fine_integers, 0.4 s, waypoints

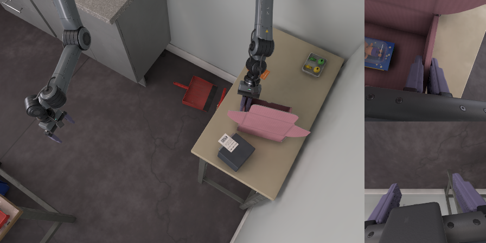R 538 -337 850, 15 16 -98, -89 45 -7, 94. L 489 485 850, 58 -19 -79, -31 -95 0, 13. Base. Camera 1009 213 2040, -37 -1 -93, 6 100 -4
53801,-33732,85046,-15440,24823,788,9400,48891,48464,85014,28450,-4574,9718,1341,0,0,0

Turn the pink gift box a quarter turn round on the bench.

53815,-33738,85057,-15441,24822,783,9400,49111,46418,85016,29874,558,10305,851,6,1,3
